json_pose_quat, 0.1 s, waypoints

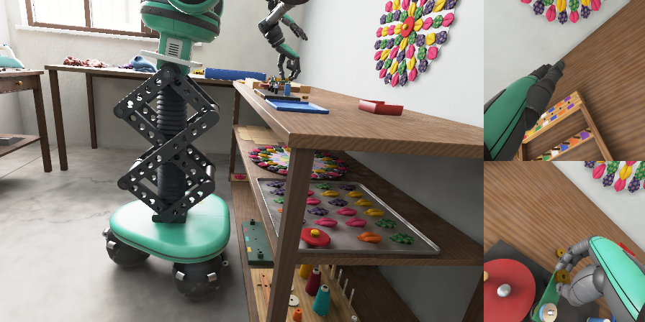R 429 90 884, 1 0 -100, 100 6 1, 17, tips 10 31 124, 24 60 124, 7 66 125, -10 40 59, -21 40 54. L 471 393 1053, 0 0 -100, -100 0 0, 29, tips 56 -104 74, 27 -143 97, 5 -153 102, -18 -145 97, -39 -121 88. Base. Camera 144 -1160 916, 10 94 -31, 99 -7 9
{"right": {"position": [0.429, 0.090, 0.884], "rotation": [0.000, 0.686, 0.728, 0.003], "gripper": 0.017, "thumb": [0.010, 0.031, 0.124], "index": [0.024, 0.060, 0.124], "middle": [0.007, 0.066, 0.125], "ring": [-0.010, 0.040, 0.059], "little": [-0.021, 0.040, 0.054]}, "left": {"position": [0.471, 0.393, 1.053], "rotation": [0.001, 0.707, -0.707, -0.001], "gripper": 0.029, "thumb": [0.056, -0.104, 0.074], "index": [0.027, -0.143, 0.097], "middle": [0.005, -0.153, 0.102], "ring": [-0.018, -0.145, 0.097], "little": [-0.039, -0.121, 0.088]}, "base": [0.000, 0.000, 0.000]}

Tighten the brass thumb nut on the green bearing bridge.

{"right": {"position": [0.430, 0.089, 0.885], "rotation": [0.000, 0.697, 0.717, 0.004], "gripper": 0.003, "thumb": [0.022, 0.051, 0.117], "index": [0.022, 0.056, 0.123], "middle": [0.006, 0.054, 0.120], "ring": [-0.009, 0.041, 0.057], "little": [-0.021, 0.041, 0.052]}, "left": {"position": [0.470, 0.393, 1.053], "rotation": [0.005, 0.708, -0.707, -0.003], "gripper": 0.030, "index": [0.027, -0.144, 0.096], "little": [-0.040, -0.123, 0.085]}, "base": [0.001, 0.000, 0.000]}
